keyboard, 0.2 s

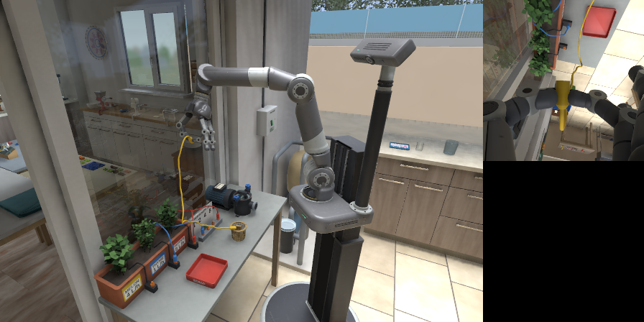R -222 406 1120, -26 92 -30, 92 14 -37, 10, tips 0 -18 157, 30 94 176, 0 15 160, -30 94 177. Base. Camera 1018, 0 41 91, 100 1 0

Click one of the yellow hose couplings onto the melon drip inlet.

> a22 f24 s30 k3 e7 x10
